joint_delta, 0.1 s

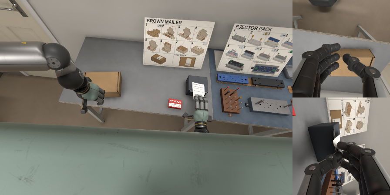R joints -4 37 -70 81 72 -1 45, 450 -284 95, 99 -7 -9, 9 0 100, 0, tips 0 -6 144, 23 1 145, 0 7 148, -23 2 145. L joints 85 60 -112 132 -69 -25 68, 370 260 208, 12 -1 -99, 0 100 -1, 5, tips 0 12 145, 23 -11 147, 0 -11 147, -23 -11 147. Torso joints 919. Base. Head 3 66. Camera 112 4 822, 41 2 -91, 5 -100 0

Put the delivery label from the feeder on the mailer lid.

R452512545556488522460500t500506497i500500500m500489495r500499500 L500500500500500500500501t500500500i500500500m500500500r500500500 B500500500 E499499
